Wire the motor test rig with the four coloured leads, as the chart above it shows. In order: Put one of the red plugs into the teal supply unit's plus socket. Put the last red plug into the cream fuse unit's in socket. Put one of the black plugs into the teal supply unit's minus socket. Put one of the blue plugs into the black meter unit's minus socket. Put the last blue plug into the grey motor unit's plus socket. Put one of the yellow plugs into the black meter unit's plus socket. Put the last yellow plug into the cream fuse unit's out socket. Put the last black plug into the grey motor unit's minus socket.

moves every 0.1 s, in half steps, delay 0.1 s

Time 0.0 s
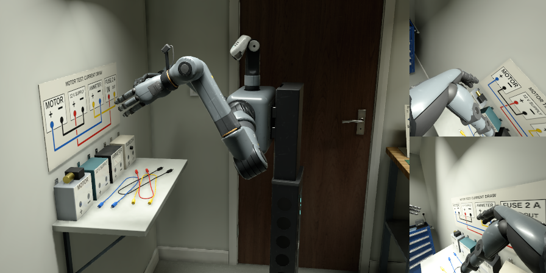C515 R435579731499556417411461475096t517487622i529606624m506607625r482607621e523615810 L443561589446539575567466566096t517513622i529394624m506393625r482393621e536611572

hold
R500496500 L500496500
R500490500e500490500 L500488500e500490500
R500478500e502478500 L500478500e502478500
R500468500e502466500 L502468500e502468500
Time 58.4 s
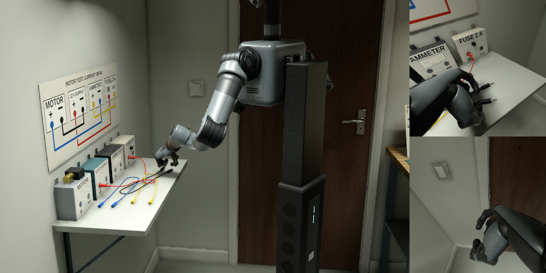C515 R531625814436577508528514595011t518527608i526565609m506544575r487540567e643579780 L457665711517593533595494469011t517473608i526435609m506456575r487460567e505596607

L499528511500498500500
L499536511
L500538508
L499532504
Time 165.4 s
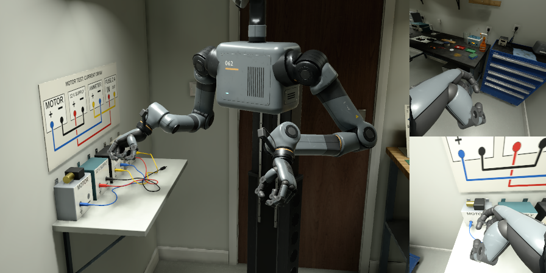C515 R424625614492577436405513529011t517527608i526566609m506544575r487541567e495607714 L541625521440577478451486586012t517473607i526434609m506457575r487460567e632600602

hold
hold
B500500496
B500500491
B500500483
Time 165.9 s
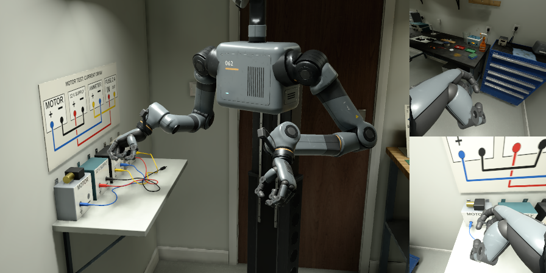C515 R424625614491577436405513529011t517527608i526566609m506544575r487541567e495607714 L541625521439577478451486586012t517473607i526434609m506457575r487460567e632600602

B500500476
R499500503 B500500470
L498500501 B500500464
L498500501 B500500459
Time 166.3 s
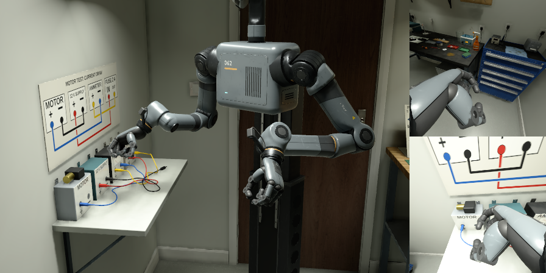C515 R421625625486577437408513536011t517527608i526566609m506544575r487541567e499607718 L531625522438577483458486590012t517473607i526434609m506457575r487460567e628600597

L498500501 B500500453
B501500448
B501500443
R498500501 L498500501 B501500438
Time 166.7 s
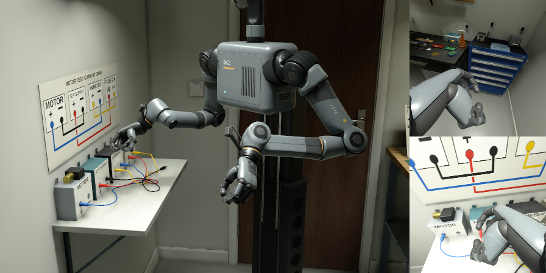C515 R417625644477577440414513549011t517527608i526566609m506544575r487541567e507607725 L511625528436577492471486595012t517473607i526434609m506457575r487460567e619600588

B500500433
B500500429
B501500425
R503500503 B501500423
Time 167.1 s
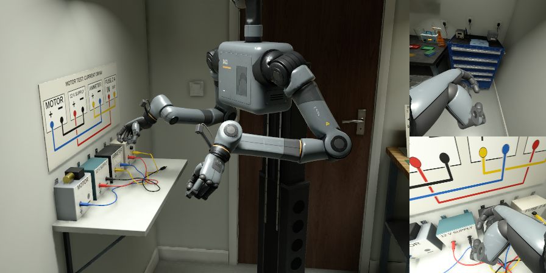C515 R417625673466577446426513565011t517527608i526566609m506544575r487541567e521607733 L485625540436577505491486599012t517473607i526434609m506457575r487460567e604600577

B501500419
B501500417
L499498502 B501500415
B501500414
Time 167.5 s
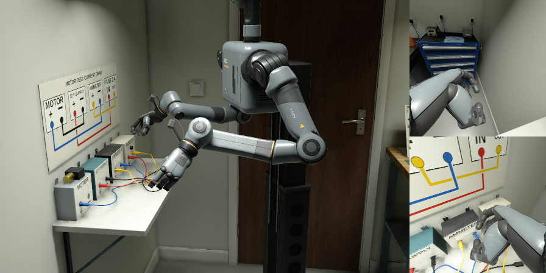C515 R424625706454577455443513581011t517527608i526566609m506544575r487541567e540607740 L458625560439577520515486598012t517473607i526434609m506457575r487460567e583600568

B501500413
B501501412
B501501413
B501501414
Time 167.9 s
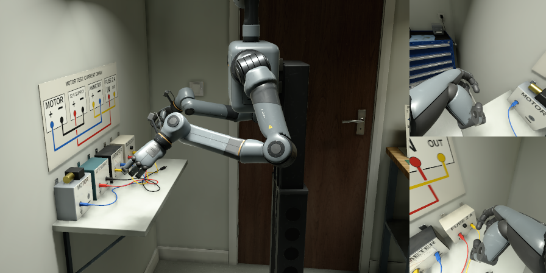C515 R440625738444577469466513593011t517527608i526566609m506544575r487541567e561607741 L436625589446577535539486591012t517473607i526434609m506457575r487460567e558600565

B501501416
B501501417
B501501420
B501501422
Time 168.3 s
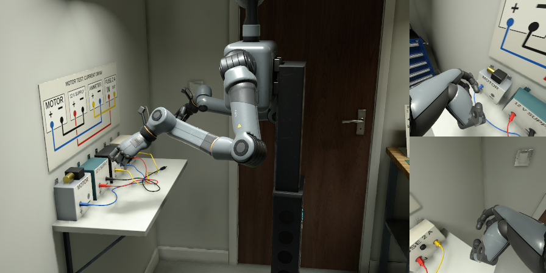C515 R463625764438577483490513599011t517527608i526566609m506544575r487541567e581607737 L422625621456577547561486578012t517473607i526434609m506457575r487460567e534600567

B501501425
B501501429
L500500498 B501501435
B501501439
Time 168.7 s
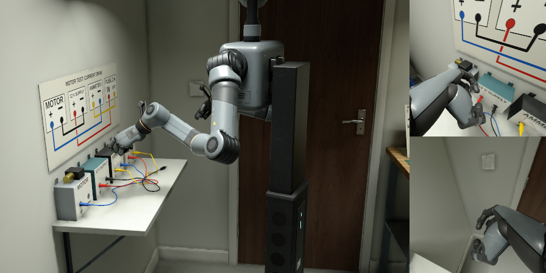C515 R489625782436577497512513598011t517527608i526566609m506544575r487541567e598607730 L417625651468577556576486563012t517473607i526434609m506457575r487460567e514600574

R498498498 B501501444
L501500498 B501501449
B501501455
B501501460
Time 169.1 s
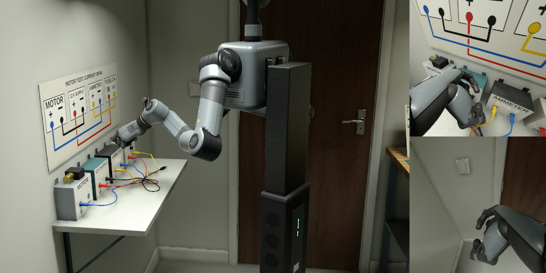C515 R509625791436577508528513595011t517527608i526566609m506544575r487541567e609607722 L417625674477577560585486550012t517473607i526434609m506457575r487460567e500600583

B500501466
B500501472
L499500498 B501501479
R499500498 B501501486
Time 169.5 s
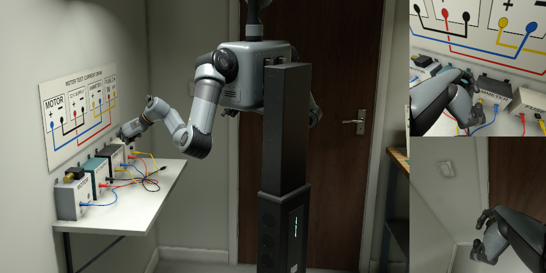C515 R522625795437577514537513592011t517527608i526566609m506544575r487541567e615607716 L419625687483577562590486541012t517473607i526434609m506457575r487460567e493600589

R496500500 B500501492
L499500498
R500500500
hold
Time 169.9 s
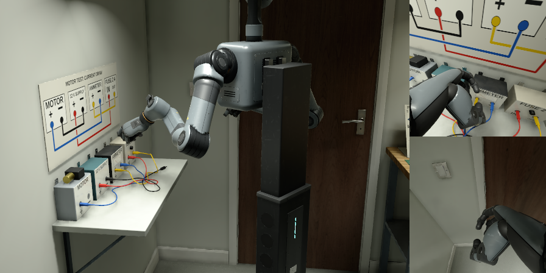C515 R525625796438577515539513591011t517527608i526566609m506544575r487541567e616607714 L420625690485577562591486539012t517473607i526434609m506457575r487460567e491600591

hold
hold
B500500500 E501500
E510500
E529500
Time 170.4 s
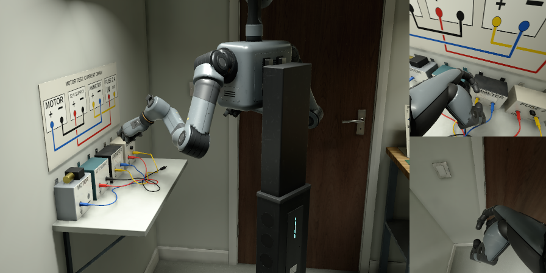C515 R524625796438577515539513591011t517527608i526566609m506544575r487541567e616607714 L420625689485577562591486540012t517473607i526434609m506457575r487460567e491600590

E554499
E582499
E609499
E632498
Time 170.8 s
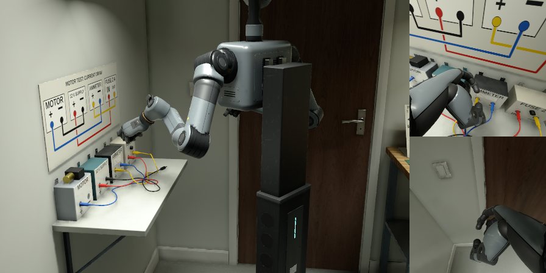C515 R524625796438577515539513591011t517527608i526566609m506544575r487541567e616607714 L420625689485577562591486540012t517473607i526434609m506457575r487460567e491600590

E651498
E664498
E672498
E674498
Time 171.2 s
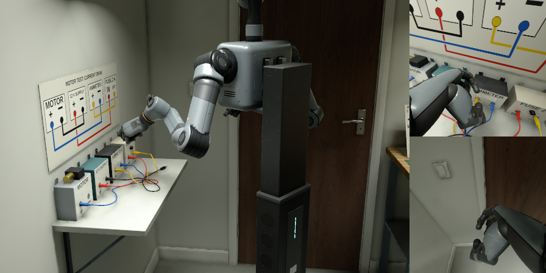C515 R524625796438577515539513591011t517527608i526566609m506544575r487541567e616607714 L420625689485577562591486540012t517473607i526434609m506457575r487460567e491600590

E671498
E662498
E647498
E627498
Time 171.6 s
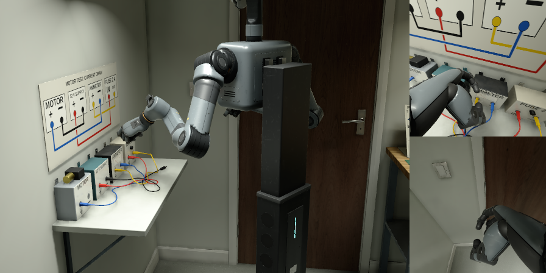C515 R524625796438577515539513591011t517527608i526566609m506544575r487541567e616607714 L420625689485577562591486540012t517473607i526434609m506457575r487460567e491600590

E603498
E576499
E546499
hold
